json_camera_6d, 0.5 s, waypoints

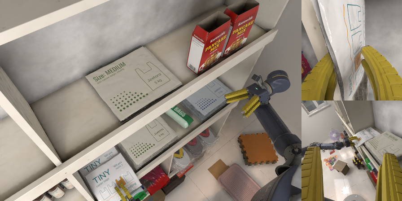R 378 29 1095, -87 49 -1, -26 -46 85, 110. L -164 469 1268, -60 -51 62, -13 -70 -70, 40. Camera 1352, 1 -57 -82
{"right": {"position": [0.378, 0.029, 1.095], "rotation": [-0.414, -0.742, -0.527, -0.262, -0.457, 0.850], "gripper": 0.110}, "left": {"position": [-0.164, 0.469, 1.268], "rotation": [-0.791, 0.503, -0.350, -0.135, -0.700, -0.702], "gripper": 0.040}}

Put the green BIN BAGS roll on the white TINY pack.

{"right": {"position": [0.378, 0.029, 1.095], "rotation": [-0.414, -0.742, -0.527, -0.262, -0.457, 0.850], "gripper": 0.110}, "left": {"position": [-0.164, 0.469, 1.267], "rotation": [-0.790, 0.503, -0.351, -0.134, -0.700, -0.701], "gripper": 0.000}}
